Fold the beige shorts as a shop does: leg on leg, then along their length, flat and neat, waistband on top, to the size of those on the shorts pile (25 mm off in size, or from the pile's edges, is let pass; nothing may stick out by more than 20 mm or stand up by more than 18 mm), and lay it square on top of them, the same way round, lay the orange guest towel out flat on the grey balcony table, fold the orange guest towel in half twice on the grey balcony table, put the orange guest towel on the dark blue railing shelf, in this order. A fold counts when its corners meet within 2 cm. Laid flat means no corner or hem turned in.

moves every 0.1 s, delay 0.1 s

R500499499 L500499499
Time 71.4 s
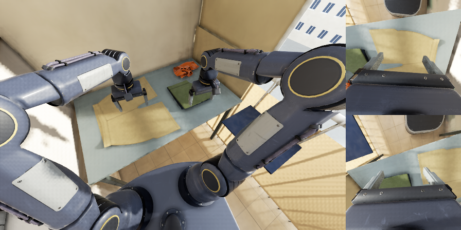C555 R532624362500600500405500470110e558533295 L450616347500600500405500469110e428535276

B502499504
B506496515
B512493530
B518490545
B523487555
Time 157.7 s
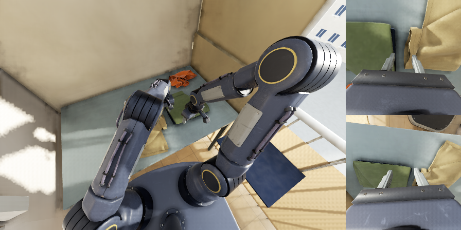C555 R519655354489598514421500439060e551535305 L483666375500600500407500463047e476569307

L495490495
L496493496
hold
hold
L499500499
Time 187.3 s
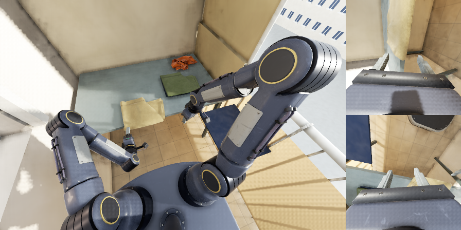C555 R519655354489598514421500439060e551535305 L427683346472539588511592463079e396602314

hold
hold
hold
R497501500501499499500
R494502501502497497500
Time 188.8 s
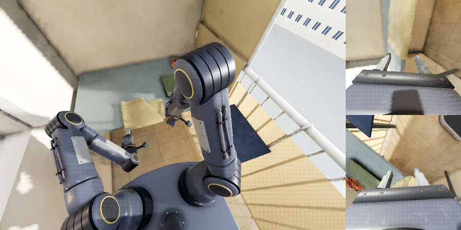C555 R501664359510592539451538422060e511538306 L426683346471538588511593464068e395603314

R483510502508489490500
R485510502509489491500 L501499499500500500496
R486510501510488492500
R486509501510489494500
R487509501511489497500 L500499500
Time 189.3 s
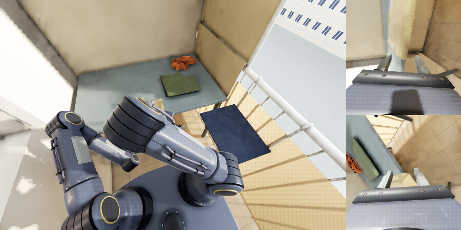C555 R493669360516583554473556422060e477554287 L427683346471538588512593464064e396603314

R487509501511489500500e454580436
R491504501508492500500e480546467
Re498506498
Re503490509
Re504487511
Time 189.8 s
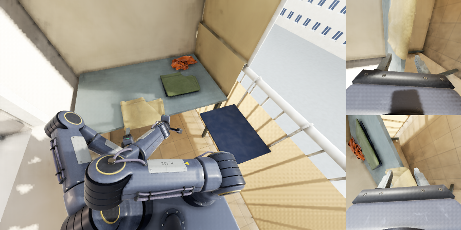C555 R488672362509573567486568428060e460580266 L427683347471538588512593464064e396602314

Re505488511
Re504490509 L501499499500500500497
R497503500503496500500
R491506500508491500500e486540475
R491505500508492501500e490533482
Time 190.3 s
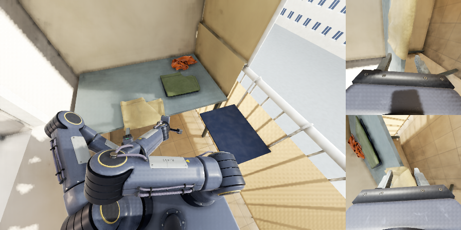C555 R487673362507572569488569429060e460578268 L426683346471538588512593464064e395602314

Re498507499
Re502490510
R501500500500500500500e503486513 L501500500
Re504486514
Re505486514
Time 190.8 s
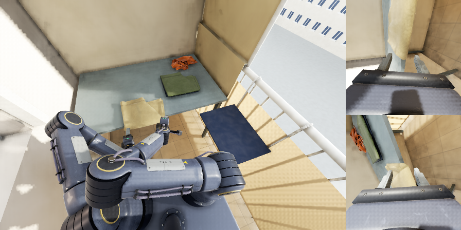C555 R485675362502567574493574433060e459582266 L427683347471538588512593464061e396602314

R498502499503497500497e500499505
R493505500508492500500
R491506500508492500500e490529486
R496503500504496500500e497509501
Re502491513
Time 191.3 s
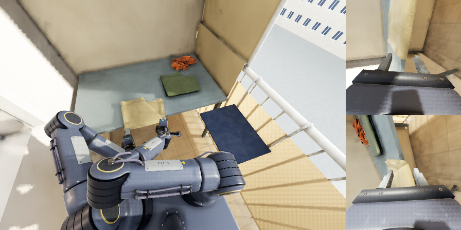C555 R482677362495561579498580439057e457587266 L427683347472538588512593464061e396602314

Re504485517
R498501499503497500500e501495512 L501499500500500500497
R493505499507493501500
R492506499508491500500
R495504499505495500500e496512503
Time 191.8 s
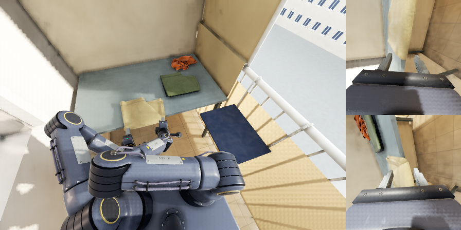C555 R480678362490555583502583445057e457586270 L427683347472538588512593464059e395602314

Re501492514
R499501500503497501500e500498514
R495505500507492500500
R494507499508491500500e494525501 Le493505497
R496503499505495500500e497514503 L501499499501500500497e480515488
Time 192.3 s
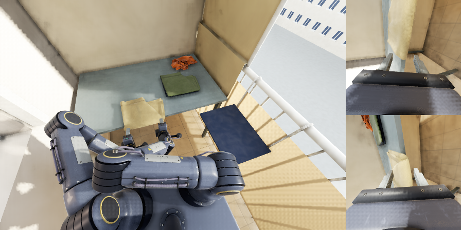C555 R477680362481547586508588453057e455592273 L427683347472538588512593464058e395602314

L501500499e472524481
Le470527477
Le471528474
Le474528473
Le475530470
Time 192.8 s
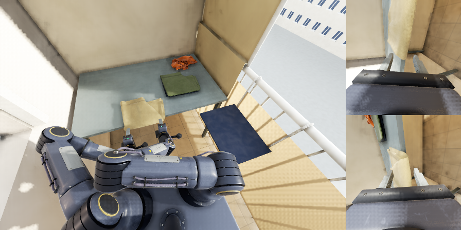C555 R477680362479545587509589456057e455594274 L427683347471538588512593464055e382613304

Le479532469
R501501499 Le483532470
R499502499503497501500 L501499500e490520480
R496504499506494501500 Le496507492
R496505499506494500500 Le499504496
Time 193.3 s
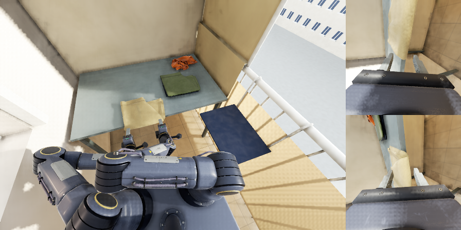C555 R476682362477542588509591459057e454597273 L427683347471537588512593465055e373629289

R497503499505496500500 Le498506494
R499501499
R501500499501499500500
hold
hold
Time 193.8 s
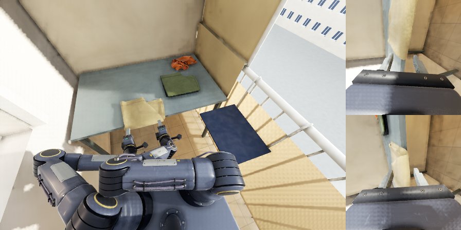C555 R475683362472537588512593465057e453605271 L427683347472537588512593465055e372631287

hold
hold
hold
L502499500
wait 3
Re500493509
Re502483526
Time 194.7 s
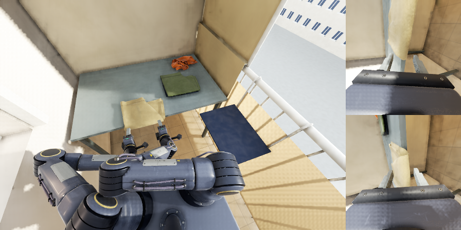C555 R475683362472537588512593465057e453605271 L427683347472537588512593465055e372632288

R501500500e505477540
Re508476545
Re510478543
Re514480546
Re518484548
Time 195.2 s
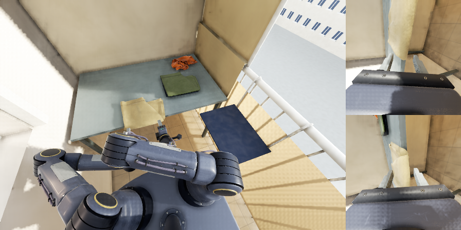C555 R475683362472537589512593465057e457594291 L427683347472537588512593465055e372631288

Re519487544
R501499500
Re505498510
hold
hold
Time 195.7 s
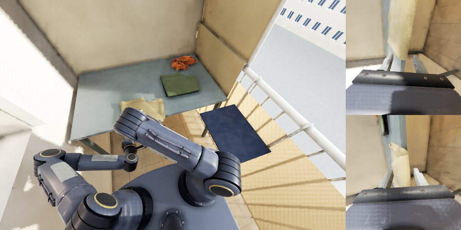C555 R475683362472537588512593465057e464588308 L427683347472537588512593465055e372631288

hold
Le504491509
Le508477521
Le514468529
Le518467530
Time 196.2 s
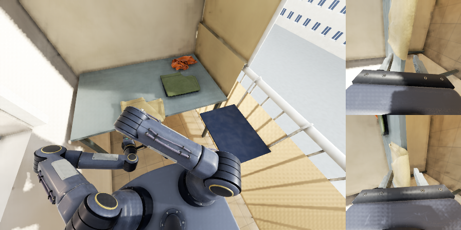C555 R475683362472537588512593465057e464588308 L427683347472537588512593465055e374627292

Le522467530
Le525469529
Le527472526
Le530472525
Le527477520
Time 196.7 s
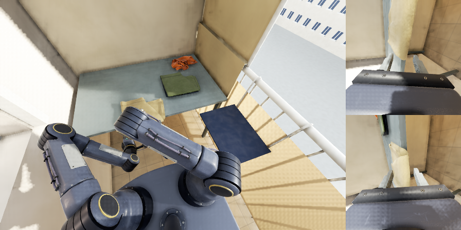C555 R475683362472537588512593465057e464588308 L427683347472537589512593465055e386610307

hold
hold
hold
hold
R500502502 L500501502
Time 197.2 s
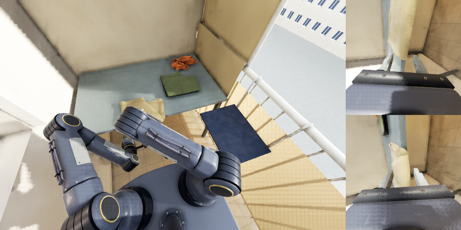C555 R475683362472537588512593465057e464588308 L427683347472537588512593465055e393604312

R499505505500500500503 L499504505500500500503
R498508509 L498507509
R497510512 L497509512500500501505
R495510517 L495509517e503500502
R493509522 L494509522e503497502
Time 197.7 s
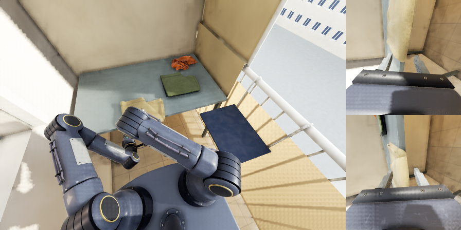C555 R473687366472537588512593465060e464591310 L425686351471537588512593465060e393606313

R494507521 L494507521
R495504517 L495504517
R497502513 L496501513
R498500509 L497500509
R499499504
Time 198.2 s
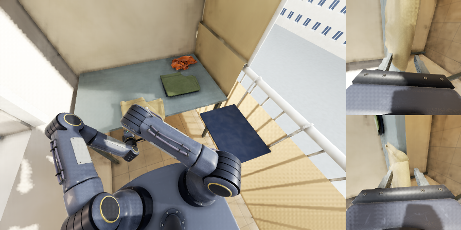C555 R470690376472537588512593465060e465593314 L422690361471537588511593465060e394604313

L501499500
hold
hold
R501500500500500500490 L500499500500500500490
hold
hold
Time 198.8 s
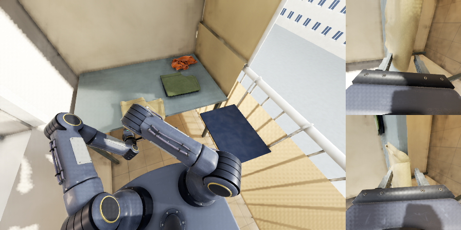C555 R470690377472537588512593465060e466593315 L422690362471537588511593464060e394604313

L501500499
hold
L501499499
R500499499500500500490 L501499499500500500490
R500498499 L501498500
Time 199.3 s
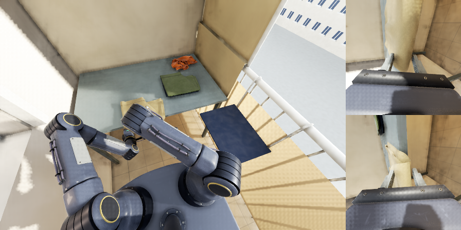C555 R470690377472537588512593465043e466593315 L422690362471537588511593464044e394604313

R500496500500500501490 L501497500500500500490
R501496500 L500496500
R501496500500500500490 L500497500500500500490
R500496501 L501497500
R500496501500500500490 L501497500500500500490
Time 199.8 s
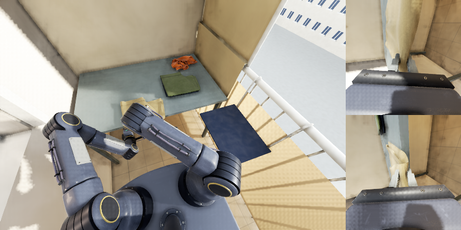C555 R470689378472538588512593464020e466592315 L422689362471537588512593464021e394603313

R501496500500500500490 L501496501500500500490
R501497500500500500494 L500497501500500500493
R500498500500500500494 L500498500500500500493
R501499500500500500500 L500499500500500500493
L501499500
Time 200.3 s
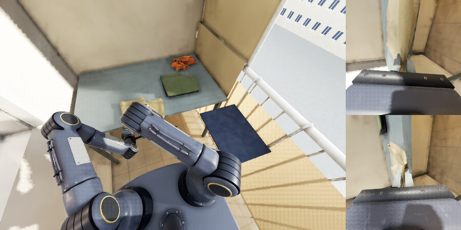C555 R469687378472537588512593464008e466590314 L422688363471538588512593464012e394602312

hold
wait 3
R501497499499500500500 L501496499499500500500
R501492500498500499500 L501491500498500500500
R500486501497500499500 L500486501497500499500
R500482501495500499500 L500482501495500498500
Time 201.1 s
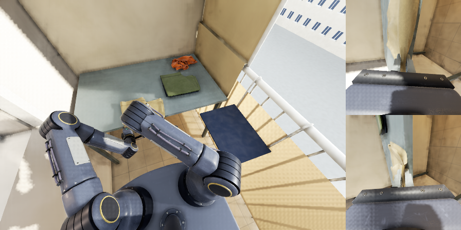C555 R469686378472539588512592463008e467588314 L422686363472539588512592463012e394599312

R500477503493500498500 L500477503493500498500
R499474505492500497500 L499474505492500498500
R498472508491500497500 L497473507491500497500
R498472510491500497500 L497473509491500497500
R498473511491500497500 L497472511491500497500
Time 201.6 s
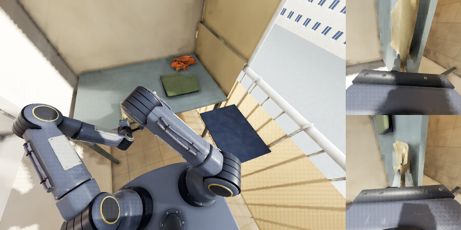C555 R468674381474551582516586451008e476568312 L421674365473551582516586451012e393580305

R498473511490500497500 L496473512490500497500
R497473512491500497500 L496473513491500497500
R497474512491501497500 L497474512491500498500
R496475513491500497500 L496475512491500498500
R496475514492500497500 L496475513492500497500
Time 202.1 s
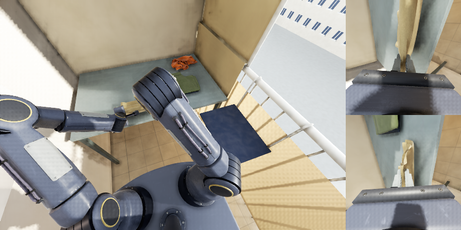C555 R466659387477566571520575437008e488552308 L418660372477566571520575437012e399560294

R496475514492500497500 L496475514492500497500
R496475514492500498500 L495475515492500498500
R496475515492500498500 L495475515492500498500
R496475516492500497500 L495475515491499497500
R496475514492500497500 L496476514491500497500
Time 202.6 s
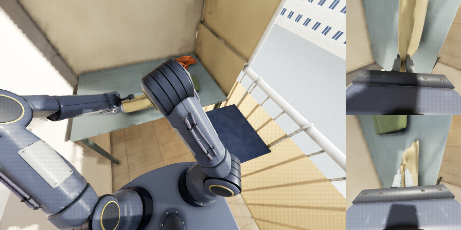C555 R463646396480578560524563426008e494547306 L416646381480577560523563426012e407550289

R496474514492501497500 L497475513492500497500
R498475513493501498500e500503507 L498475512493500498500
R499474514494500498500e501504508 L498474513494500498500
R500475513495500499500e503504510 L500475513495500499500
R502474514496500499500e504504512 L502473514496500499500
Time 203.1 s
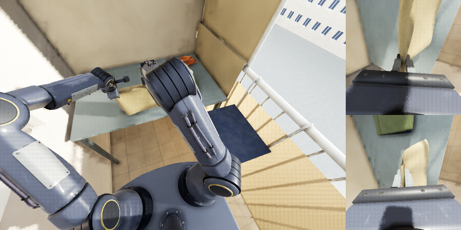C555 R461633404485586549526551418008e495548309 L414633389484586548527551418012e403553290

R505473515496500499500e505504514 L505473514496500499500
R506474514496500499500 L505474514496500499500
R506477512496500499500 L505478512496500499500
R505482509497500499500 L505482510497500499500
R504487507498500499500 L504486507
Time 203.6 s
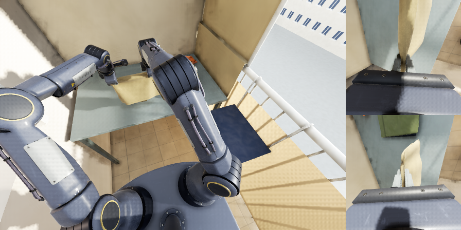C555 R463621411486590542527544415008e498549315 L415621396487590541528544414012e406557296

R503491504 L503490503499500500500
R501494501499500500500 L501494501
hold
hold
R501499499
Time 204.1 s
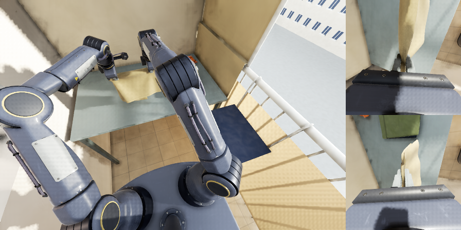C555 R464615414487591539528541413008e499551318 L416616399487591539528541413012e408558299

hold
hold
R501498499
L500498499
hold
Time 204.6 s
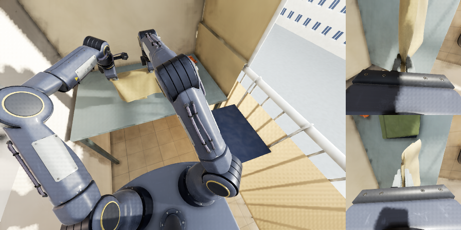C555 R464616414487591539528541413008e499551318 L416616399487591539528541413012e408558299

hold
hold
hold
hold
hold
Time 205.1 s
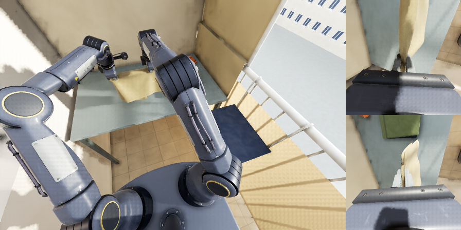C555 R464615414487591539528541413008e499551318 L416616399487591539528541413012e408558299

hold
hold
hold
hold
hold
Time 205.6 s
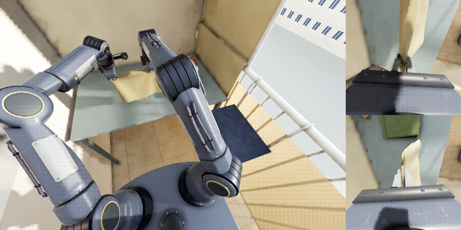C555 R464615414487591539528541413008e499551318 L416616399487591539528541413012e408558299

hold
hold
hold
hold
hold
hold
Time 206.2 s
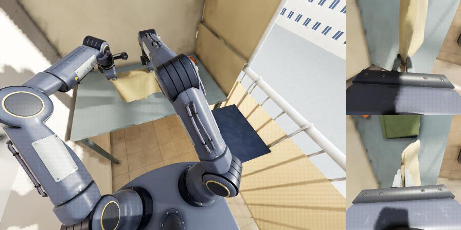C555 R464615414487591539528541413008e499551318 L416616399487591539528541413012e408558299

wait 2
B502499500
B509497499
B519493497
B529488495
R502500501 B539484494
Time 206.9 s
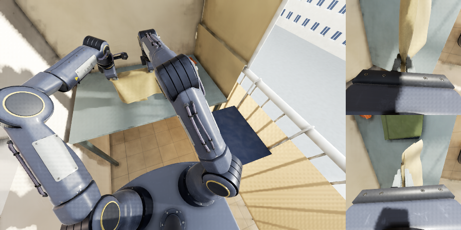C555 R464615415488591539528541413008e499551317 L416615400488591539528541413012e408559299

B548481493
L501499499 B554479492
B557478492
B561476492
B559476491
